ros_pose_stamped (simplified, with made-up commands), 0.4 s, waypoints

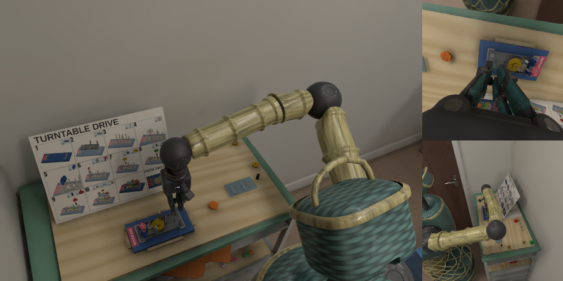R 518 157 132, 0 -1 -100, 8 100 -1, 11. Camera -80 359 1059, 63 -32 -71, -37 -92 8
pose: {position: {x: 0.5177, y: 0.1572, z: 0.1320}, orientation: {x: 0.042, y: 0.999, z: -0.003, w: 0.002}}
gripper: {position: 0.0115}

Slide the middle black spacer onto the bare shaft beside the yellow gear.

pose: {position: {x: 0.4898, y: 0.1923, z: 0.1202}, orientation: {x: 0.020, y: 1.000, z: 0.001, w: 0.001}}
gripper: {position: 0.0088}
